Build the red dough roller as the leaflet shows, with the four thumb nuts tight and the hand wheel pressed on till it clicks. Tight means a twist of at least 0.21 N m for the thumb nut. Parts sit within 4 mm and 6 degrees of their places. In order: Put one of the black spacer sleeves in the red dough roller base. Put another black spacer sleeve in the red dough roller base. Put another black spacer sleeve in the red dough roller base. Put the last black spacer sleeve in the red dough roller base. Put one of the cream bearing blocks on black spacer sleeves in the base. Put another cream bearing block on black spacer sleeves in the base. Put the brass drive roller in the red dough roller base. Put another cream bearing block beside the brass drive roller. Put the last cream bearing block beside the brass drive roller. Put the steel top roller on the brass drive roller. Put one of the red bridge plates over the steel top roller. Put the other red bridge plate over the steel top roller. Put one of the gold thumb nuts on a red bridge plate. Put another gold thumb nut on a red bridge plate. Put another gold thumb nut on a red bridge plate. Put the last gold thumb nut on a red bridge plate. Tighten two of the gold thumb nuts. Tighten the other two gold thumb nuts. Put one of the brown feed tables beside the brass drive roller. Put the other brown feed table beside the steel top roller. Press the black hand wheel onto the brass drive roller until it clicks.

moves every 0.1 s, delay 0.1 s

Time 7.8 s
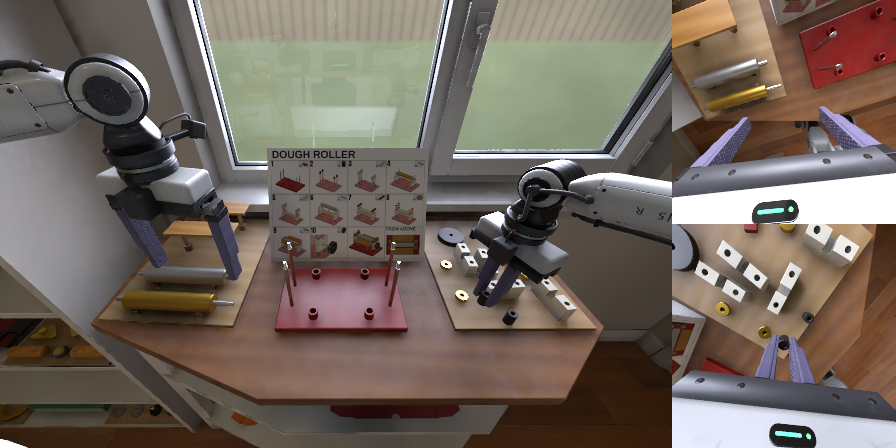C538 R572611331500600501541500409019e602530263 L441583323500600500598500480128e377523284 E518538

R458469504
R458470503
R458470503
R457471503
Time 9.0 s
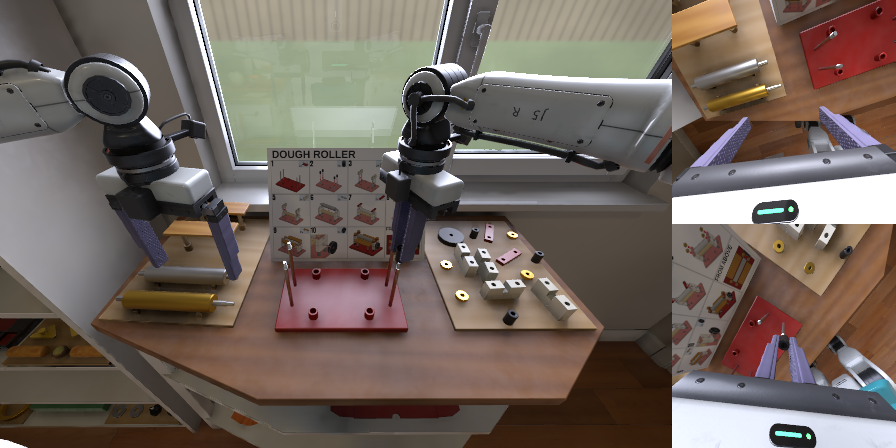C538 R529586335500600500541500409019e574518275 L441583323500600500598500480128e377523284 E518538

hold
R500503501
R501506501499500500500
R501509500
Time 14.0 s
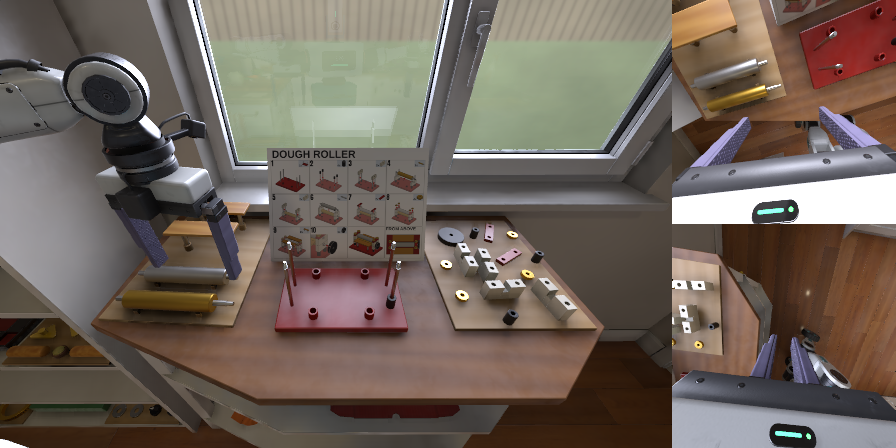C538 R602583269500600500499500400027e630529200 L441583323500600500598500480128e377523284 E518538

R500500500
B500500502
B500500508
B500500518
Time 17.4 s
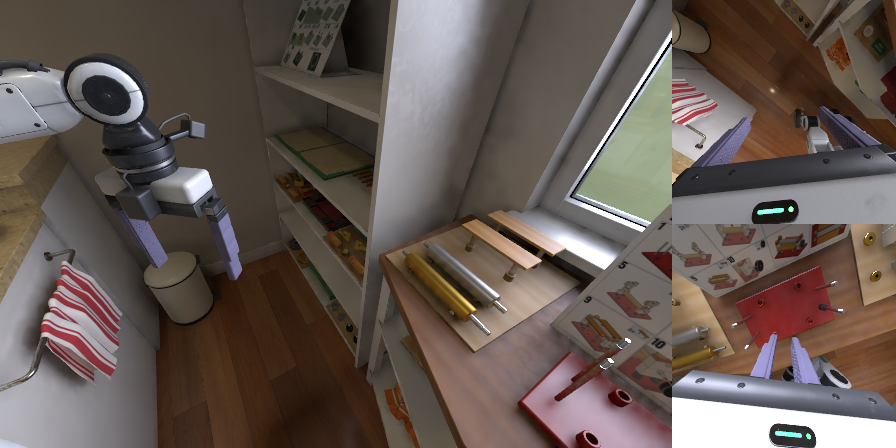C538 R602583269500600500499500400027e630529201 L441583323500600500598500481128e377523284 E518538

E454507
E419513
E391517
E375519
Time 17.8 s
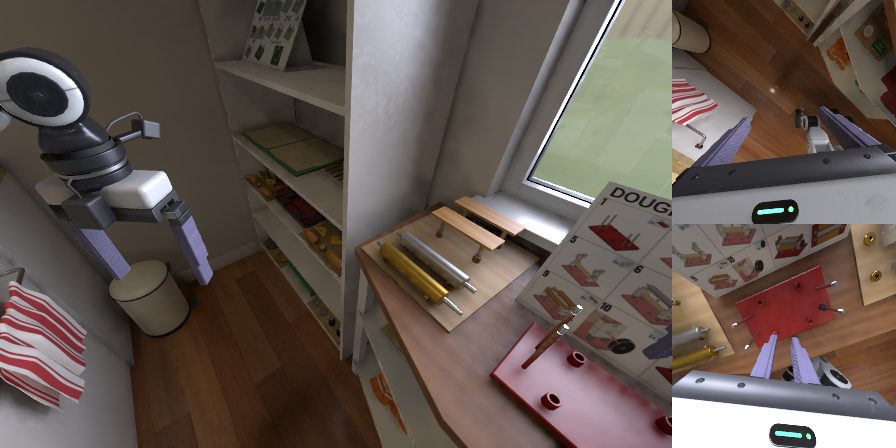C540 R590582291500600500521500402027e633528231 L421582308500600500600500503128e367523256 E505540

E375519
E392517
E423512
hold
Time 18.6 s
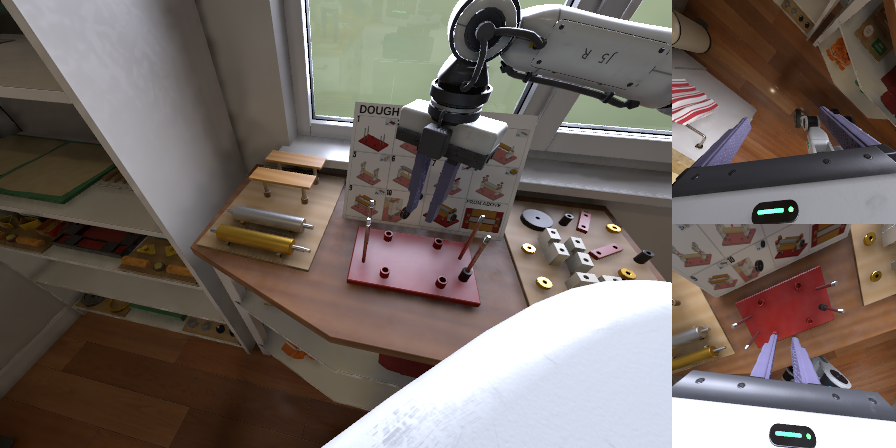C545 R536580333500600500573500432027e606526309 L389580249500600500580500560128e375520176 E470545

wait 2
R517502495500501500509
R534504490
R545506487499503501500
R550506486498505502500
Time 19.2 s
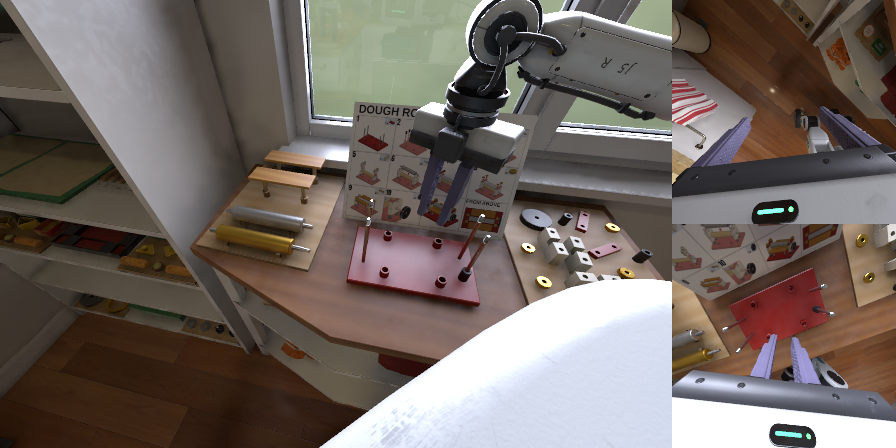C545 R544581331500600500573500431027e612530304 L389580249500600500580500560128e375520176 E470545

R552506485498506502500
R552507484498506501500
R552507484497507501500e517529455
R553507484497507501500e515519451
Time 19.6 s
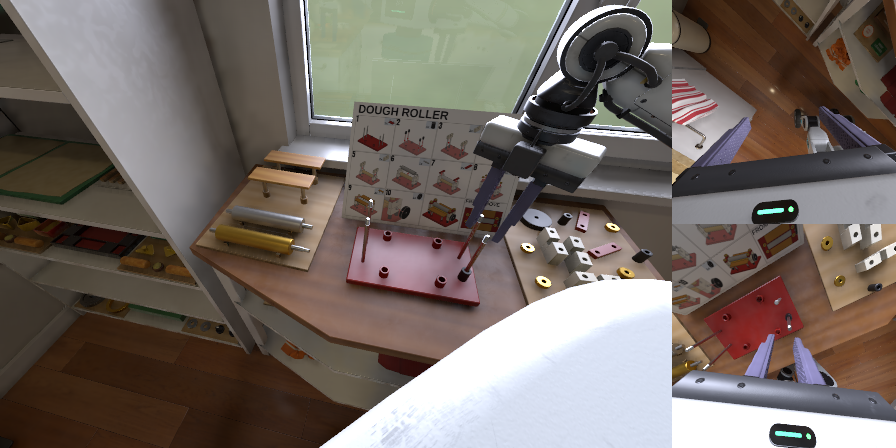C545 R569584324495600497566501425036e625550280 L389580249500600500580500560128e375521176 E470545

R554507484498507501500e512509449
R554506485498507501500e509500451
R553506485498507501500e506492453
R552507485498507501500e504484454
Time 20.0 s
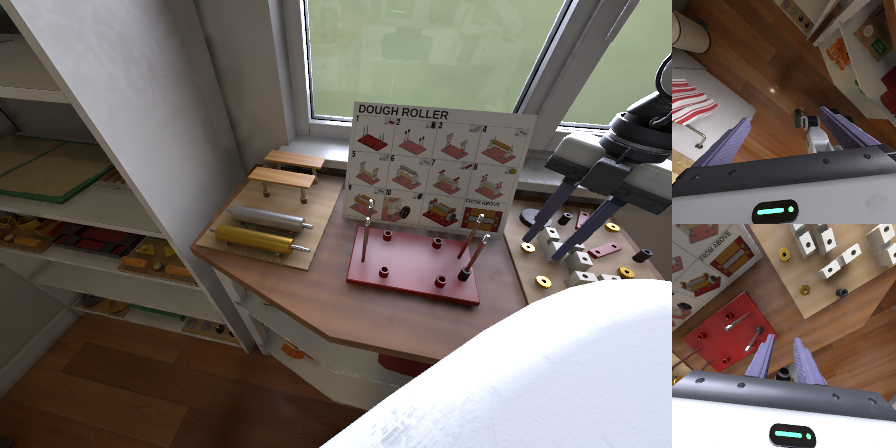C545 R589587318492600495558501419036e629552263 L389580249500600500580500560128e375520176 E470545

R552510485498507502500e502477455
R551513486498506502500e500473460
R548520487499506501500e497474469 Le500499500
R542528489499507501500e495486478
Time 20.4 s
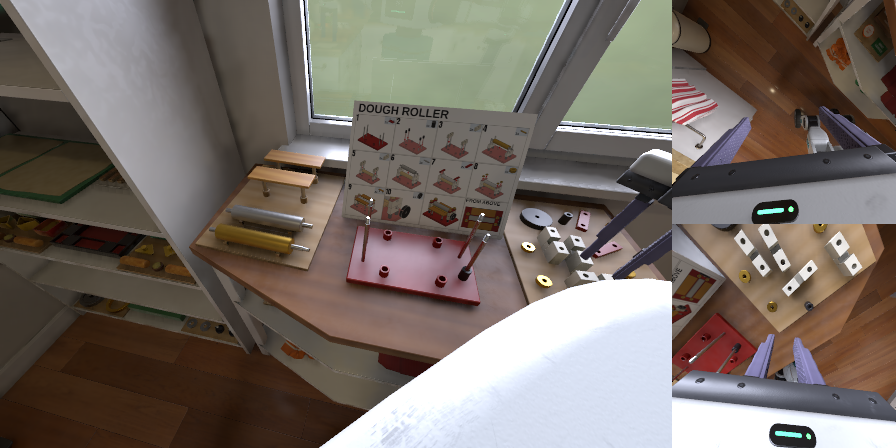C545 R614591310487599493549500413036e629539240 L389579249500600500580500560128e375520176 E470545

R532537491499506501500e497500486
R522542494500505501500e498509492
R512537497500503501500e499510497
R505528498
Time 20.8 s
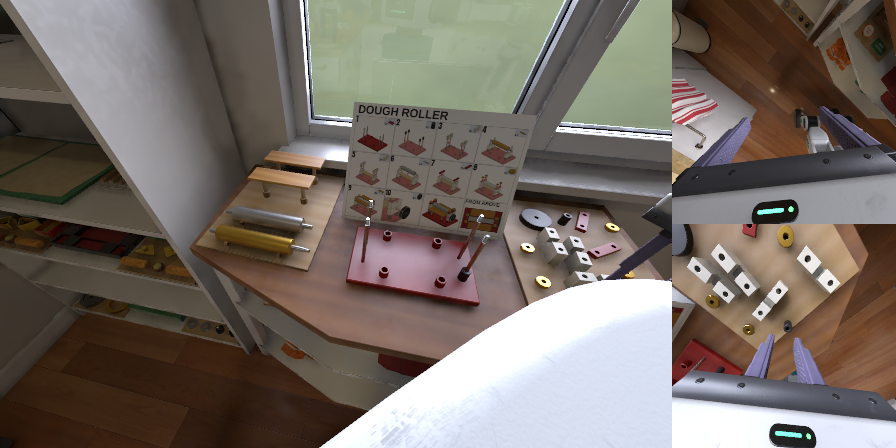C545 R627609306484598493541500409036e629542237 L389580249500600500580500560128e375520176 E470545

R501515500500501499500
hold
hold
hold
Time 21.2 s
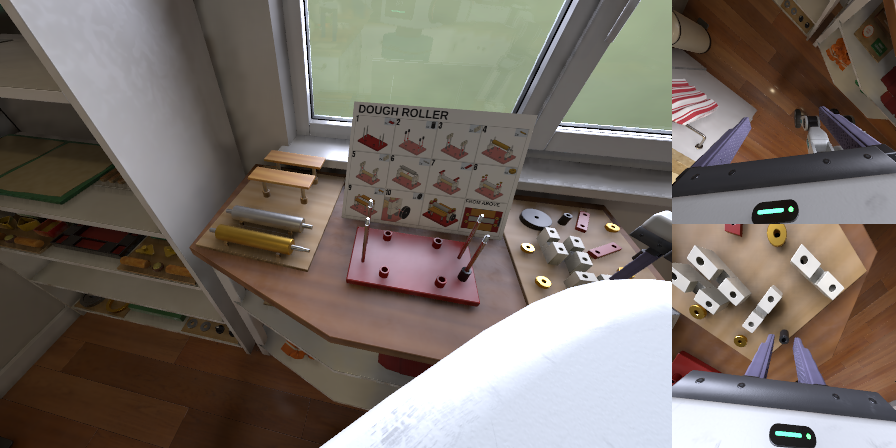C545 R628614306484598493540500408036e629543237 L389580249500600500580500560128e375520176 E470545

R498508499
R497515498
R497516498
R498513499
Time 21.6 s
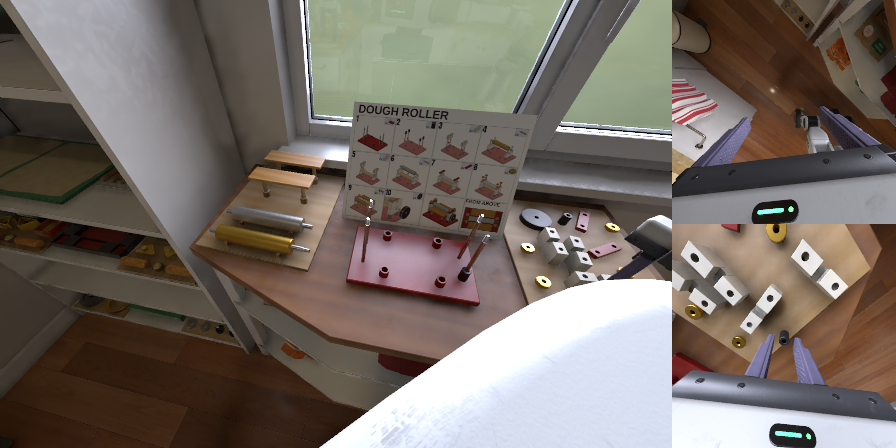C545 R627618306484598493540500408036e629544236 L389580249500600500580500560128e375520176 E470545

R498507500
R499502500
hold
hold
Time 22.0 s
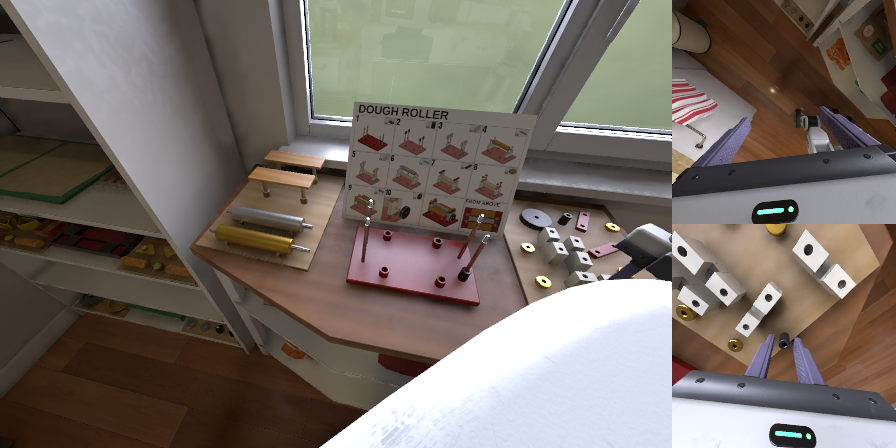C545 R626621305484598493540500408036e629544236 L389580249500600500580500560128e375520176 E470545

R500500500500500500464
hold
hold
hold
hold
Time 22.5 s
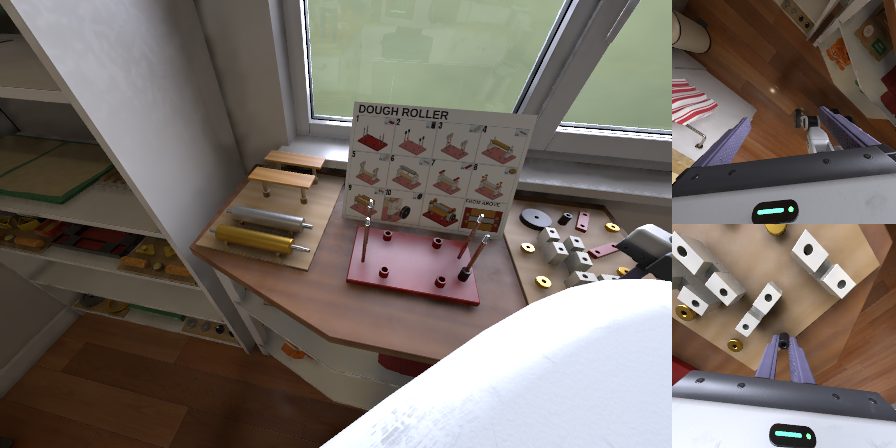C545 R626621305484598493540500408018e629544236 L389580249500600500580500560128e375520176 E470545

hold
R498492502e500502501
R493479505e500500500
R483471510500502500500
R472469517500505500500
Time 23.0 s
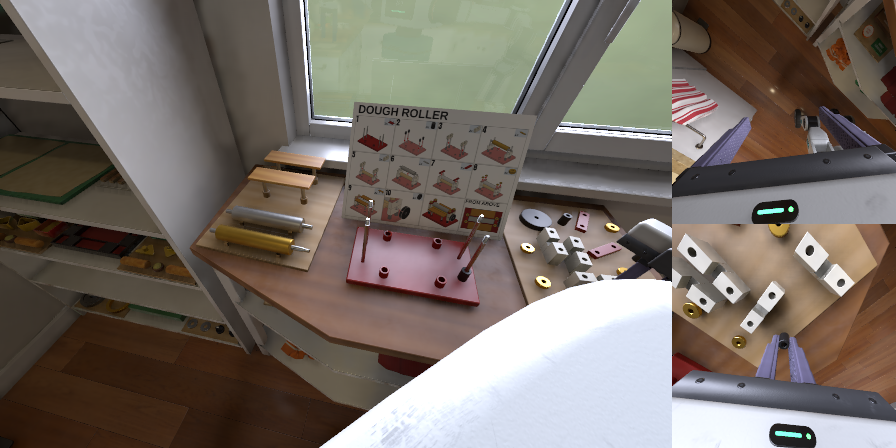C545 R625617306484599493540500408018e628545236 L389580249500600500580500560128e375521176 E470545

R466471521500508500500
R463473523500509501500e504496522
R462474524500509501500e503500528
R461474524500509501500
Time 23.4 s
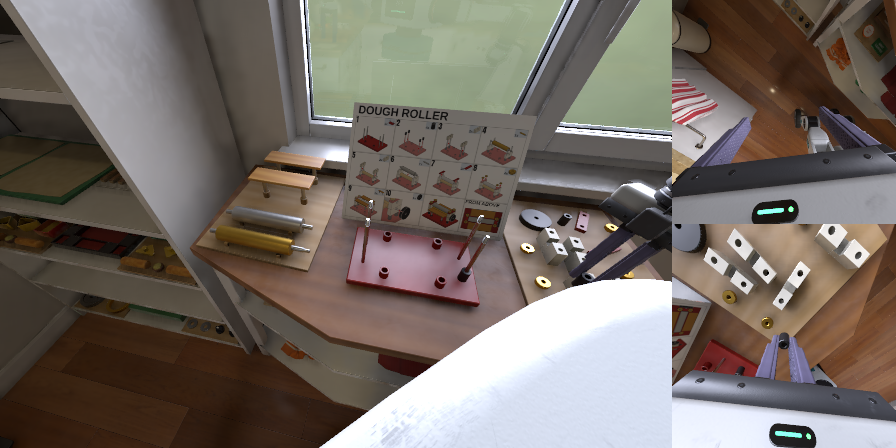C545 R609602316484599495529500404018e630541247 L388579249500600500580500560128e375520176 E470545

R461475524500509501500
R461477524500510501500
R461476524500510500500
R461476524500509500500e495499540
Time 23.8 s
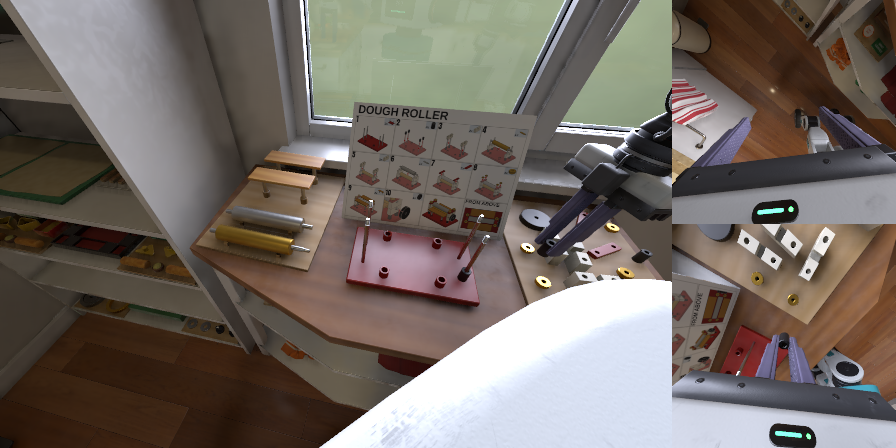C545 R594593326483599497516500401018e631540258 L389580249500600500580500560128e375520176 E470545

R462478524500508501500e493501541
R464481523500508501500
R469488519500506500500
R476497514501504500500
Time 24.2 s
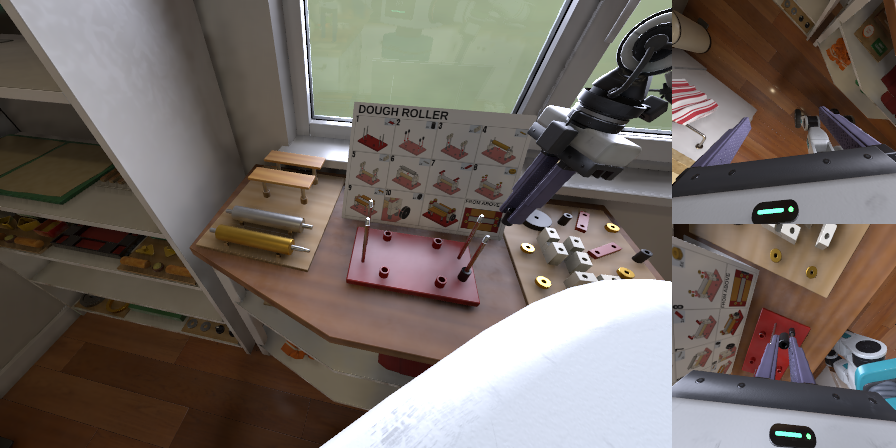C545 R576583337483599499502499400018e626538280 L389580249500600500580500560128e375520176 E470545

R485502509
R494502504
hold
hold
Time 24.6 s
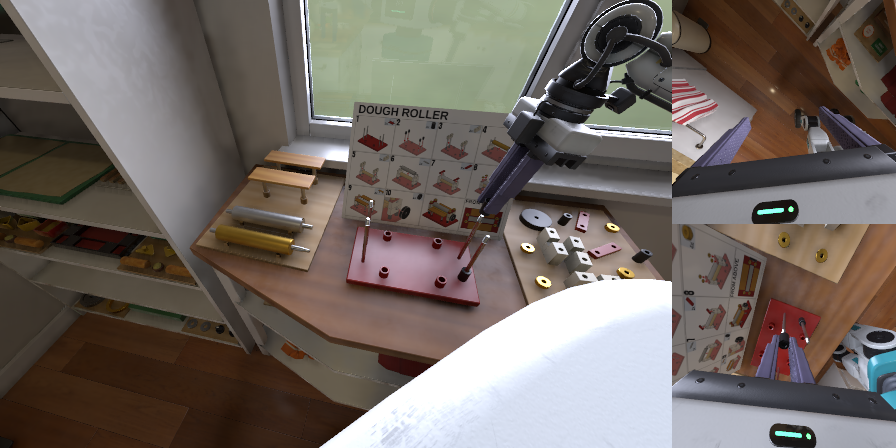C545 R570583341483599500500500400018e625538283 L389580249500600500580500560128e375520176 E470545

hold
R501503501
R501507501499500501500
R500509501
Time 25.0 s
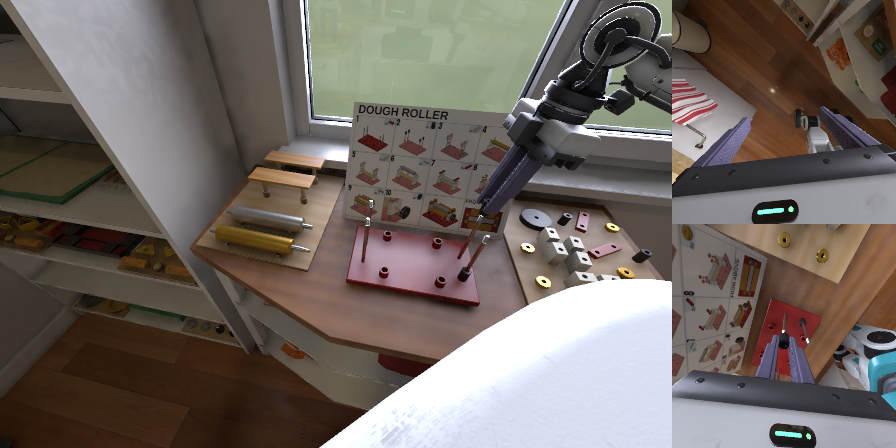C545 R570584341482598500500500400018e625538283 L389580249500600500580500560128e375520176 E470545

R500511500
R500518500
R500525500
R500531500
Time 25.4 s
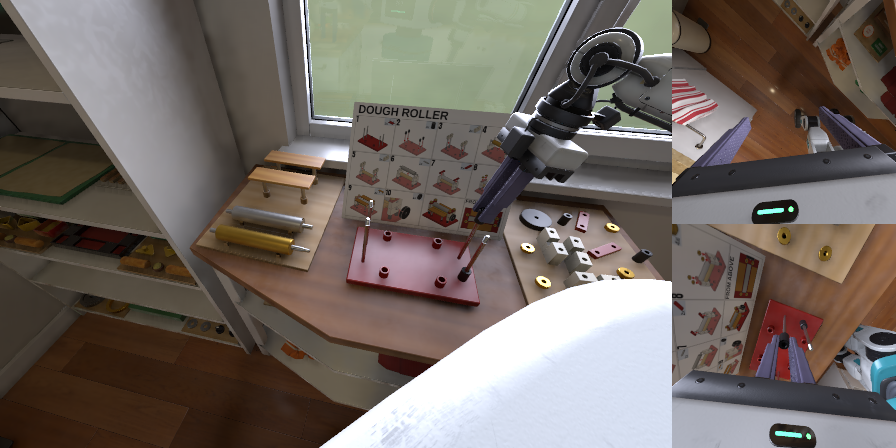C545 R570590341482598499500499400018e626538282 L389580249500600500580500560128e375520176 E470545

R500535500
R500536500
R500535500
R501534500
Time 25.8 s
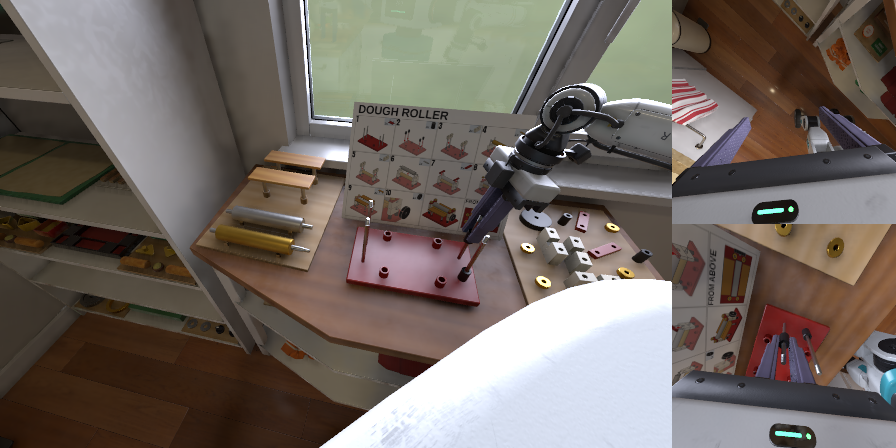C545 R570606341482598499500499400018e626537280 L389580249500600500580500560128e375520176 E470545

R500531500e500502502
R500524500e500504502
R500517500
R500509500
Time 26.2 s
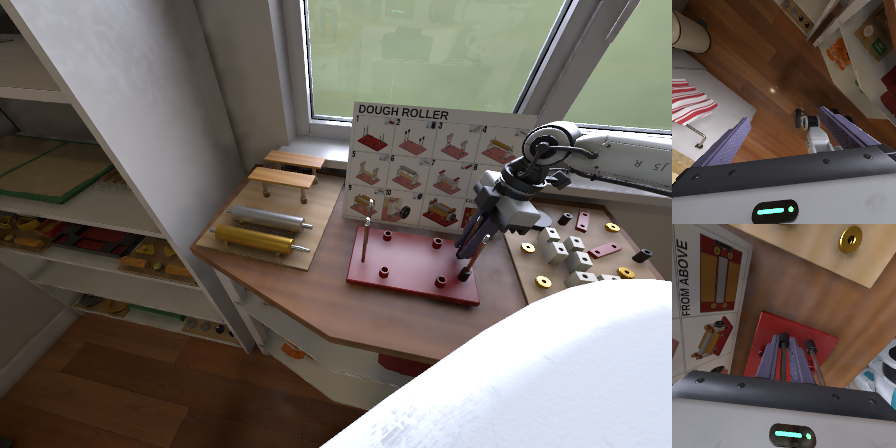C545 R570619341482598500500500400018e626538281 L389580249500600500580500560128e375520176 E470545

hold
R500501500
hold
R500501500500500500518
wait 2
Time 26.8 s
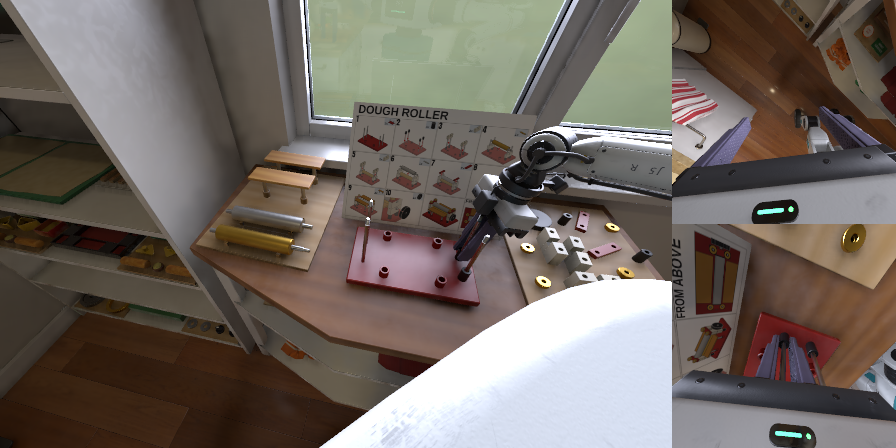C545 R571619341482598500500500400018e626538282 L389580249500600500580500560128e375520176 E470545

hold
R500497500
R500484500
R499469500
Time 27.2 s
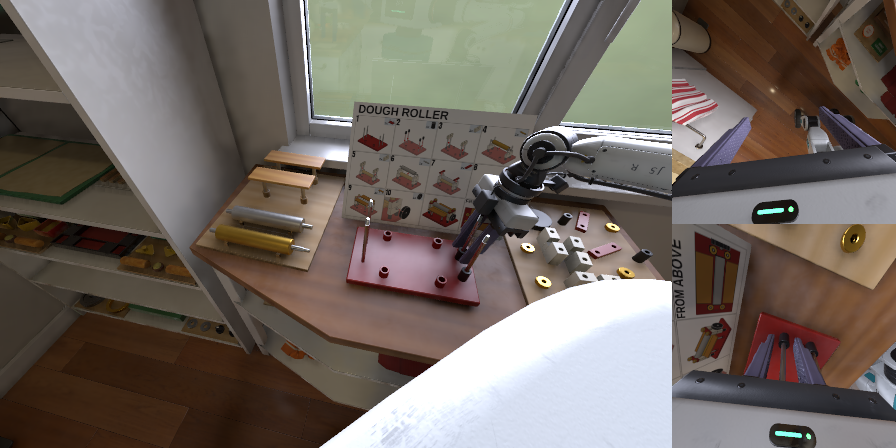C545 R571618341482598500500499400036e626538281 L389580249500600500580500560128e375520176 E470545

R500458500
R502453501
R508456503
R517465506500499499500
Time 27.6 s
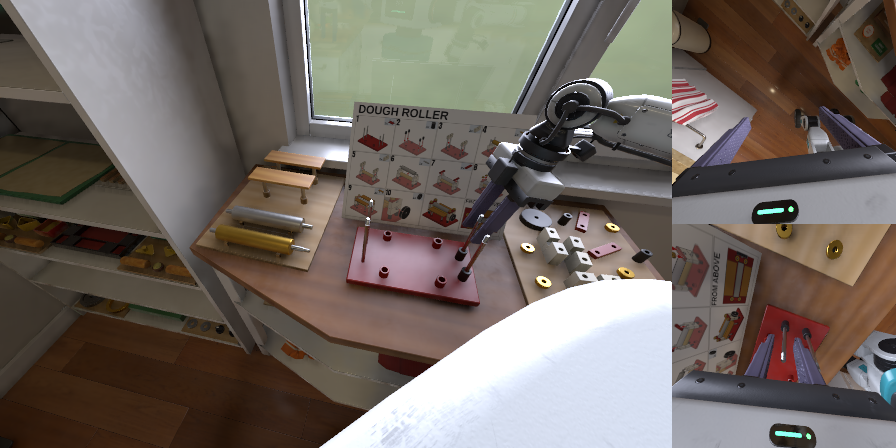C545 R572598342482598500500500400036e626537280 L389580249500600500580500560128e375520176 E470545

R531483512500498497500
R543501517499498495500e500501502
R547511518499497494500e500504503
R548514518500496493500
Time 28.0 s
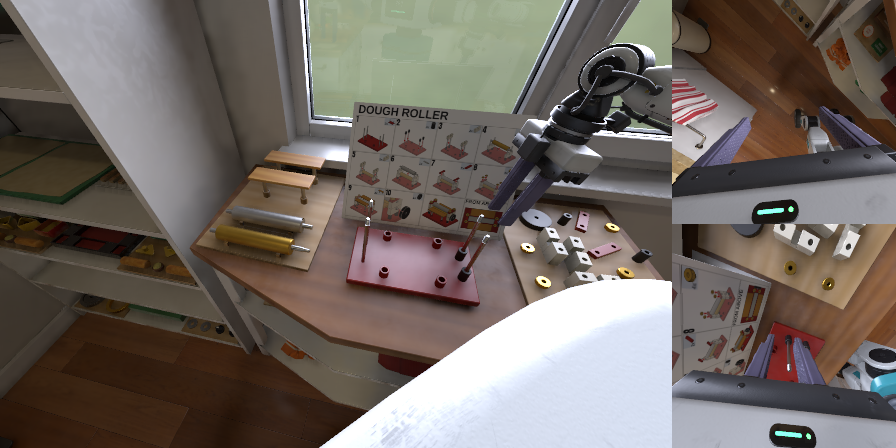C545 R586594347487599499502499400036e626537280 L389580249500600500580500560128e375520176 E470545

R548515518501496492500
R548515518501496492500
R548515519501495492500
R548515519502495492500
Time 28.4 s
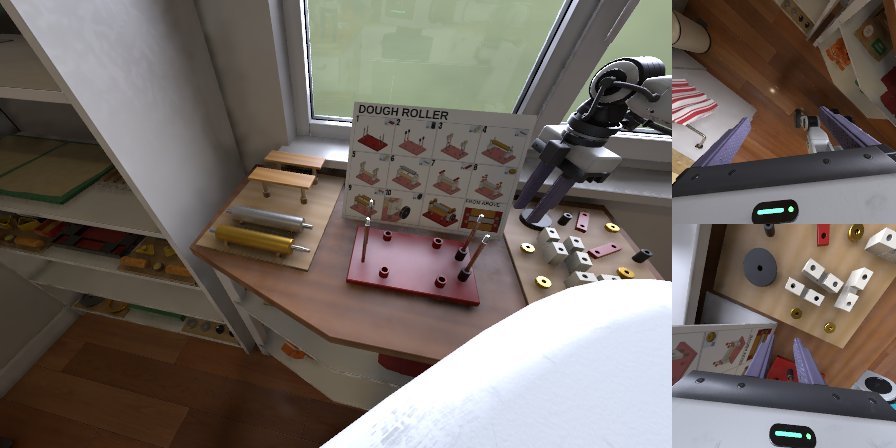C545 R607601355497600499509499400036e626538282 L389580249500600500580500560128e375520176 E470545

R548515519502496492500
R548515519502496492500
R548515519502496492500
R548515519502496493500
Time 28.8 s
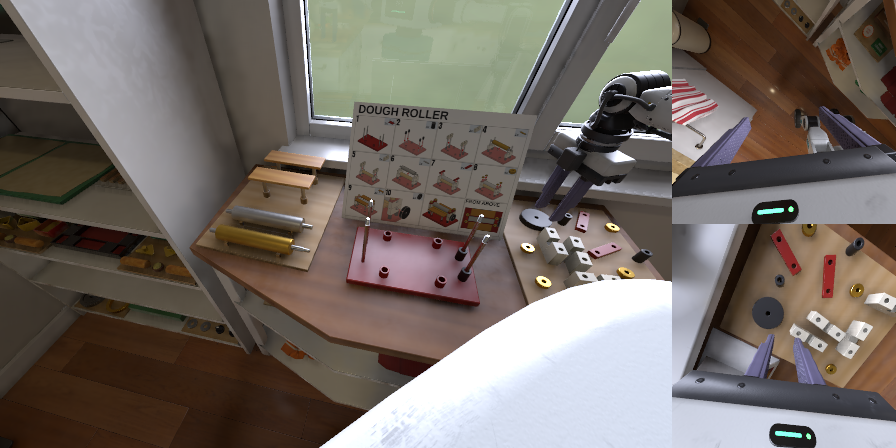C545 R631608363509600501516500401036e623538288 L389580249500600500580500560128e375520176 E470545

R545514518502496493500
R541513516501497494500
R533510513501498496500
R524507510501499497500
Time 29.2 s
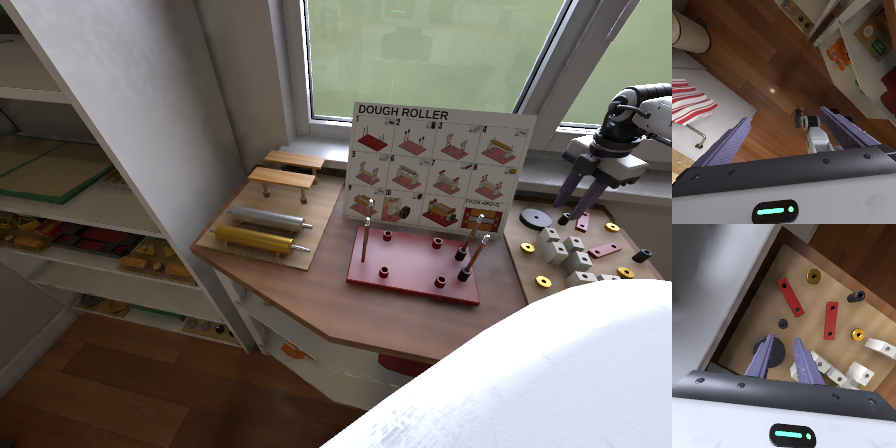C545 R648613370515599502520499402036e618540296 L389580249500600500580500560128e375520176 E470545

R513504506
hold
hold
hold
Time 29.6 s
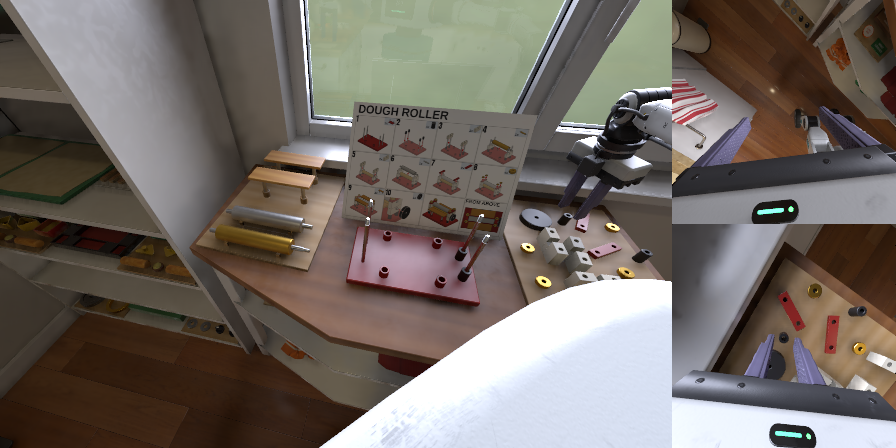C545 R651614371517599503521499402036e617540298 L389580249500600500580500560128e375520176 E470545

R501509501
R502517501
R503518501
R503513501501500500500
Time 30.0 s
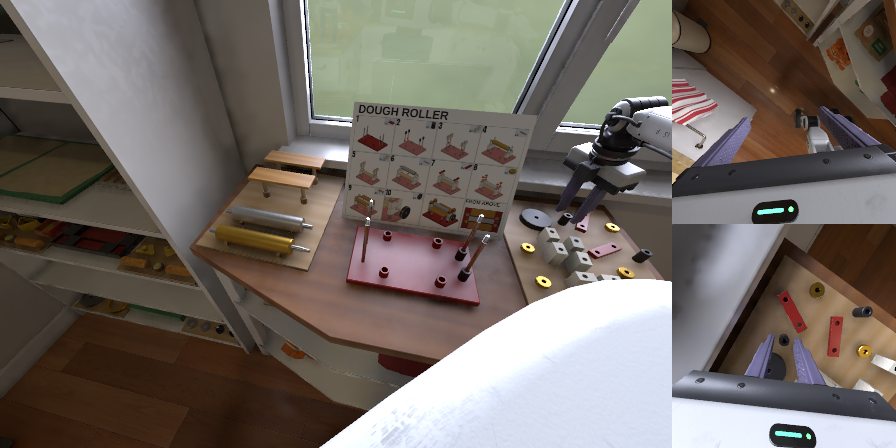C545 R652619372517599503521499402036e616541299 L389580249500600500580500560128e375520176 E470545

R502507500
hold
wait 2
R499500500500500500464
hold
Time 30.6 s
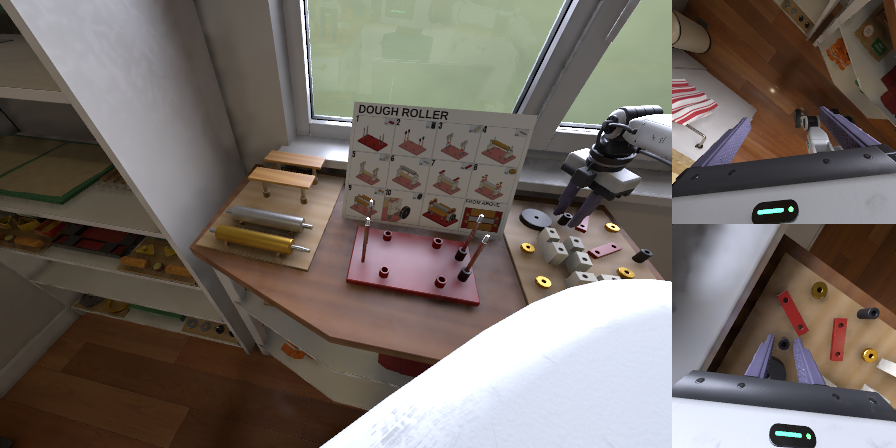C545 R653622372517598504521500402036e616542300 L389580249500600500580500560128e375520176 E470545

R500500500
hold
hold
hold
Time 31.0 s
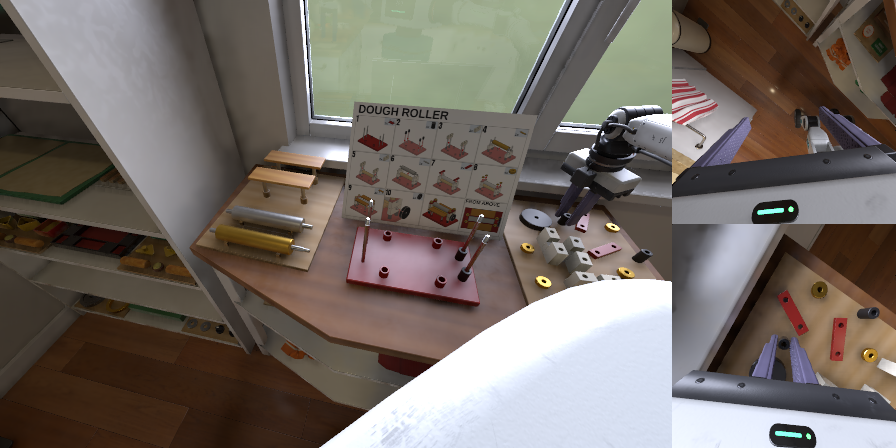C545 R652622372517598504521500402018e616542300 L389580249500600500580500560128e375520176 E470545

hold
hold
R499491500
R497476500
R489465497
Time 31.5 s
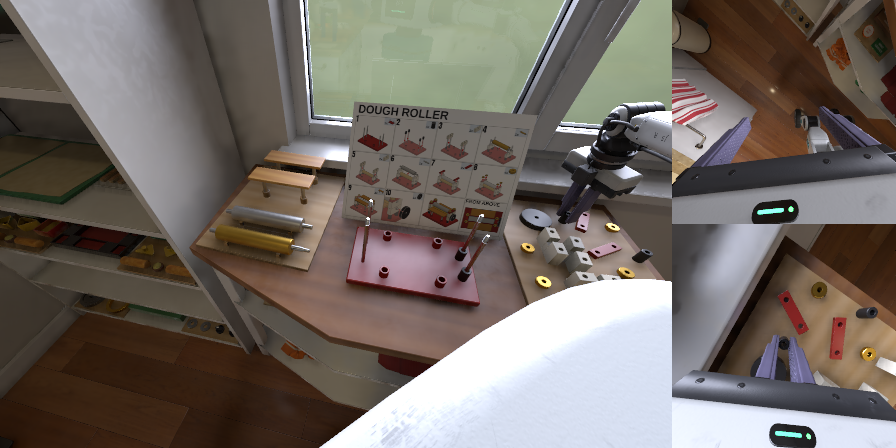C545 R652619372517598504521500402018e616541299 L389580249500600500580500560128e375520176 E470545

R476461493
R465465490
R456474489
R451483488e507500489
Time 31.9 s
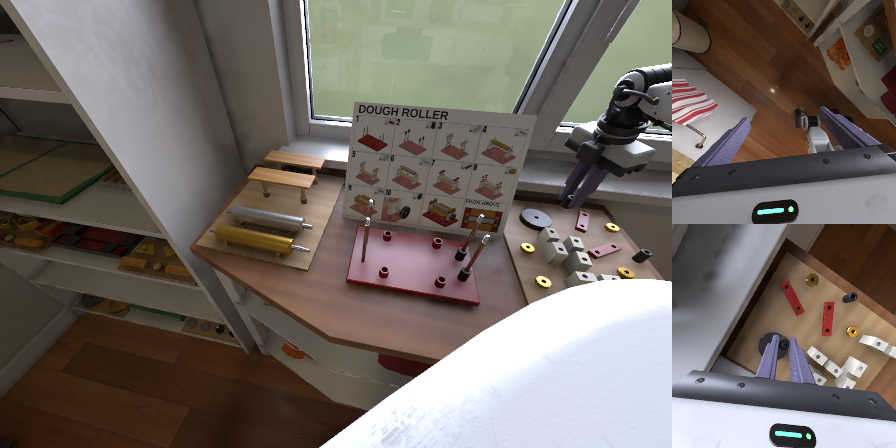C545 R640603369518598505521501402018e621538292 L389580249500600500580500560128e375520176 E470545

R449488487e505502492
R448491487e503501496
R447493487e501500501
R447494487e498501504
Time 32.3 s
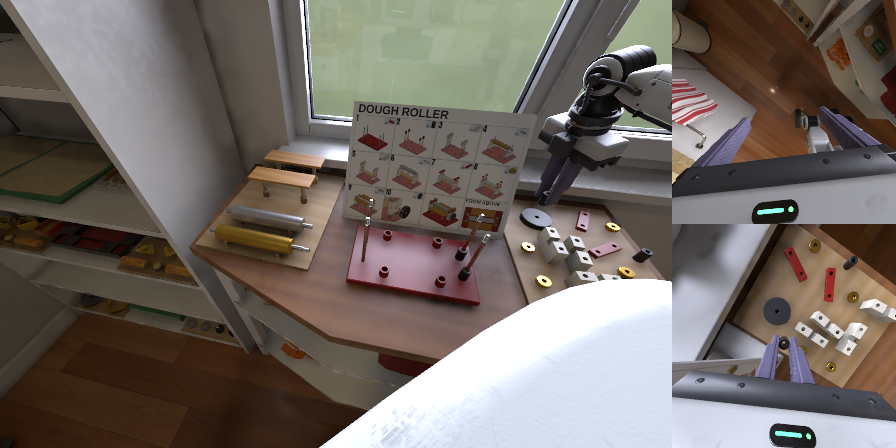C545 R615597363518598505521501402018e623538288 L389580249500600500580500560128e375520176 E470545

R446494487
R446494487
R447494486
R447494486
